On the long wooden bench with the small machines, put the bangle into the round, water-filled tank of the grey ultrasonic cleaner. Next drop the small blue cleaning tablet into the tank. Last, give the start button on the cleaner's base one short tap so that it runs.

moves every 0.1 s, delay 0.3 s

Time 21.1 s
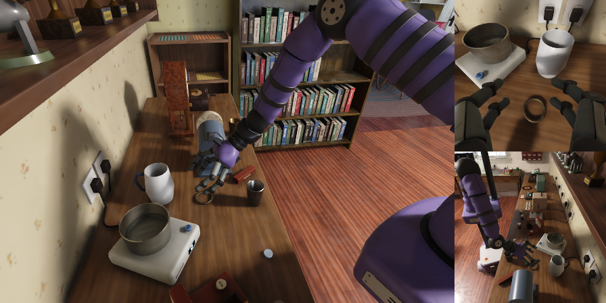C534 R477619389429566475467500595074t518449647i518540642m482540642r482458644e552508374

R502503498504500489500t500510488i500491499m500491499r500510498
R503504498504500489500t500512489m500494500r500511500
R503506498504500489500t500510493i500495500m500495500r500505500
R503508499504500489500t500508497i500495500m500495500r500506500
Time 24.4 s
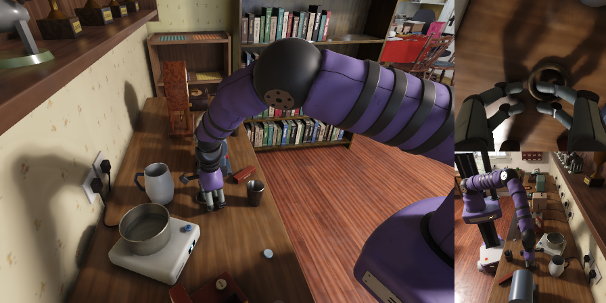C534 R486644388500600500468500595019t518483630i518517631m482517631r482483631e520525336

Rt500505500i500495500m500495500r500505500
hold
Rt500504500i500495500m500495500r500505500
Rt500503500i500495500m500495500r500505500
Rt500503500i500495500m500495500r500505500
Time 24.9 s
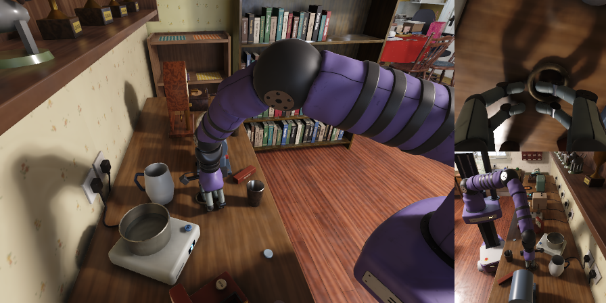C534 R486644388500600500468500595013t518486630i518515630m482515630r482485630e520526336

Rt500503500i500495500m500495500r500505500
Rt500498500i500501500m500495500r500505500
Rt500499500i500499500m500499500r500501500
Rt500502499i500496498m500498498r500502498
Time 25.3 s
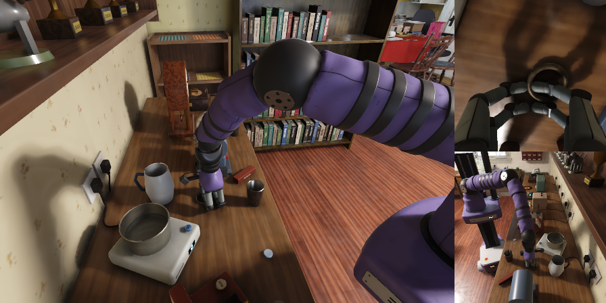C534 R486644388500600500468500595004t518489631i518510631m482508630r482492630e520526336

Rt500504498i500494497m500496497r500504497
hold
Rt500504498
Ri500495498
Rt500503499
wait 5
R500497500
R500493500
R500491500
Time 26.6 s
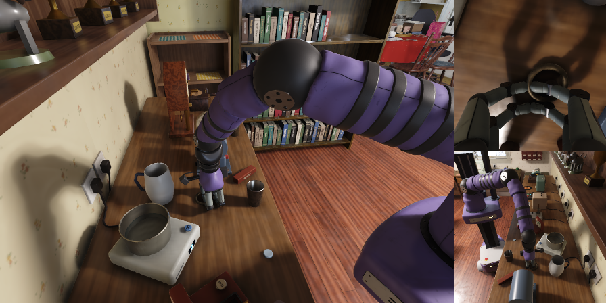C534 R486644388500600500468500595002t518490630i518508630m482506629r482494629e520526336

R500491500
R500489500
R500487500
R501484500
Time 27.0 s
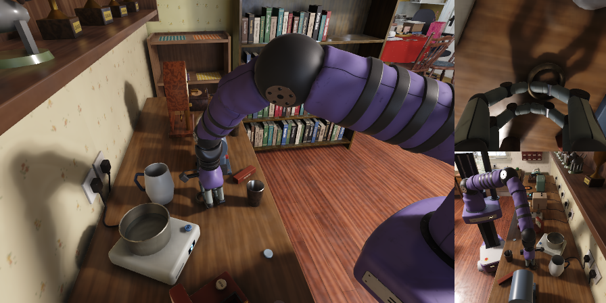C534 R486641388500600500468500595002t518490630i518508631m482506629r482494629e521524336

R500481500
R500479500
R500478500
R500478500
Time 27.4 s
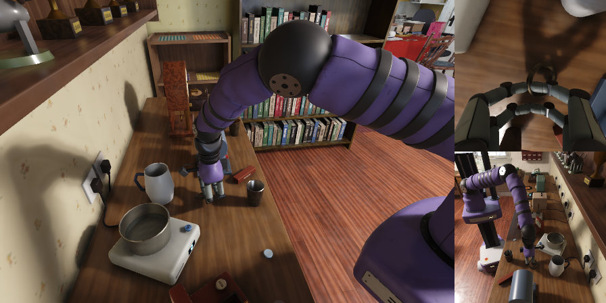C534 R486635388500600500468500595002t518490630i518508631m482506629r482494629e522520335

R500480500t500504498i500494496m500496498r500504498
R500484500
R500488500
R500494500
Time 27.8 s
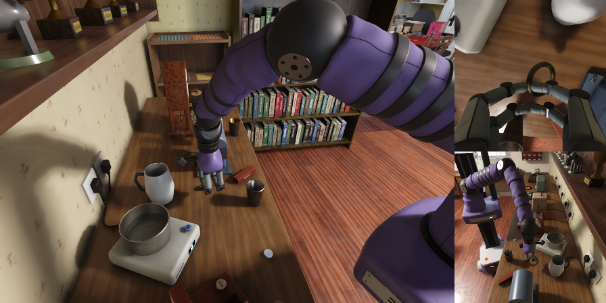C534 R486626388500600500468500595002t518490630i518509631m482506629r482494629e524514333

hold
hold
R497493495498500502500
R492486490497500504500e504490497
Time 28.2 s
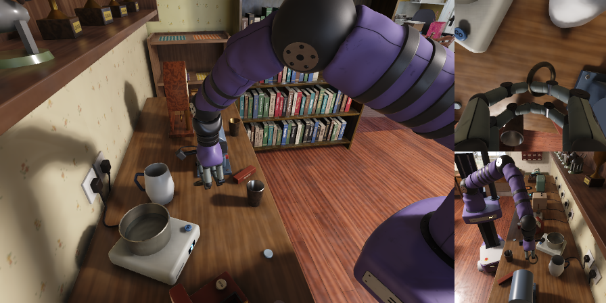C534 R486622388500600500468500595002t518490630i518509631m482506629r482494629e525511332

R486477484496500507500e508483495
R482471478494500509500e512477495
R478469473493500510500
R474472469494500509500
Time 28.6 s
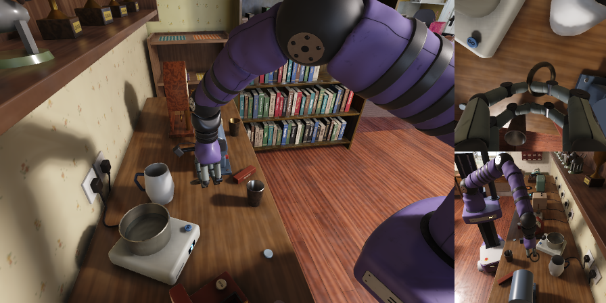C534 R482616383494600496468501595002t518490630i518509631m482506629r482494629e527506331

R471479465495501506500
R469485462495501504500
R468492460496500502500
R469497460497500500500e490511481
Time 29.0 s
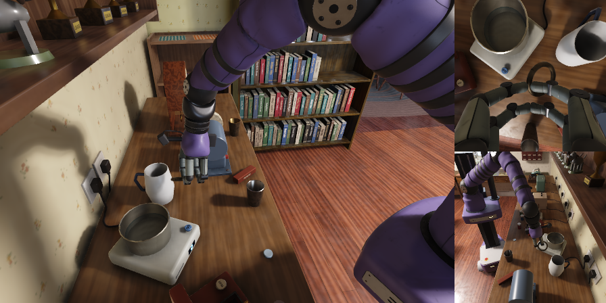C534 R472605372482598488468505595002t518490630i518509631m482506629r482494629e531499329

R469500461497500498500e488516481
R471502464498499497500e487519485
R479509476499499494500
R487517487500499491500
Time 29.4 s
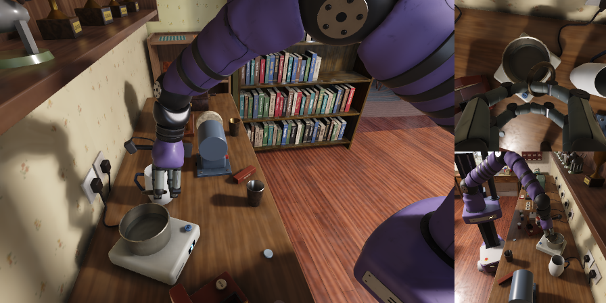C534 R458602354481597483468510594002t518490630i518509631m482506629r482494629e529500322

R492521497500499489500
R496521501501498490500
R498519501501498492500
R498515500501499494500
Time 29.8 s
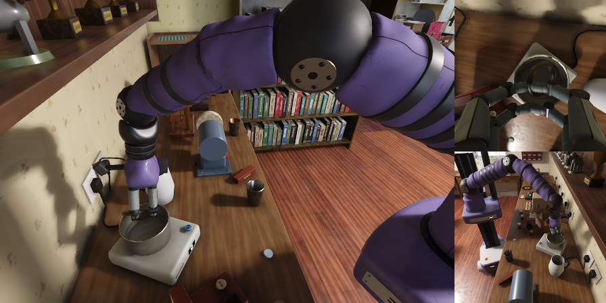C534 R450607345492598482468515594002t518490630i518509631m482506629r482494629e522512318

R498512501501500496500
R499511501
R499510501
R499508500500500500500
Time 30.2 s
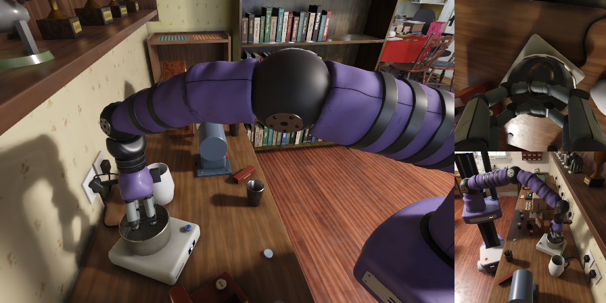C534 R449615345504599483468517593002t518490630i518509631m482506629r482494629e517526321

R499505500
hold
R500500500500499500500
hold
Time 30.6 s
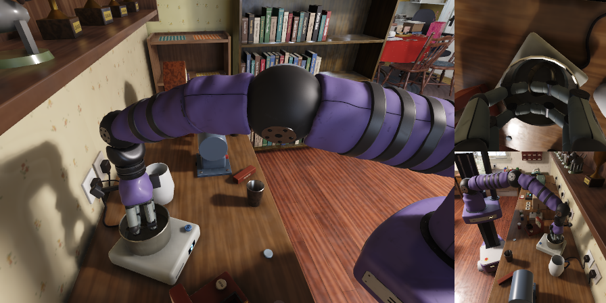C534 R448619346505598483469517593002t518490630i518509631m482506629r482494629e516530322

Rt500502499i500495497m500497499r500503499
Rt500501500i500498499m500499500r500501500
Rt500499500i500501500m500501500r500499500
Ri500502500
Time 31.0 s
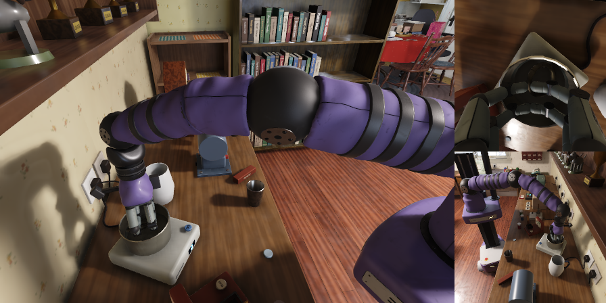C534 R448620346505598483468517593002t518490630i518509631m482506629r482494629e516531322

Rt500497500i500504500m500504500r500496500
Rt500496500i500506500m500506500r500494500
Rm500506501r500494501
Ri500503500
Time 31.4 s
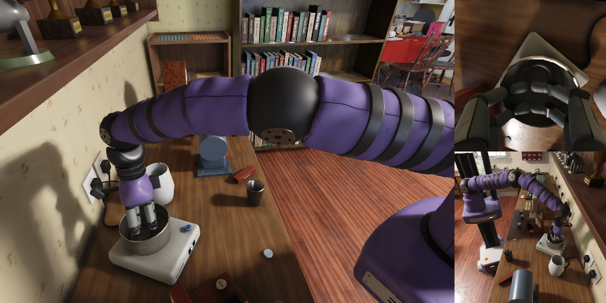C534 R448620346505598483468517593004t518489630i518510631m482507630r482492630e516531322

Ri500501500
Rm500501500r500499500
Rm500501500r500499500
hold
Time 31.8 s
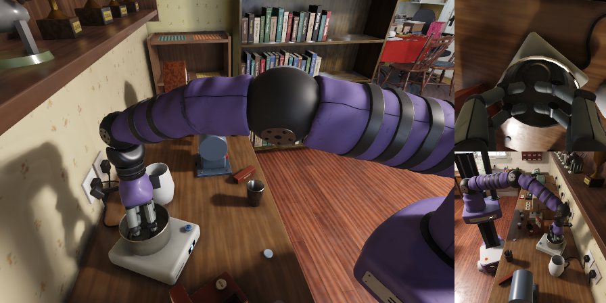C534 R448620346505598484468517593013t518486630i518515631m482513631r482487631e516531322

hold
R500491500500501501500
R501481500501502504500
R505470500503504507500
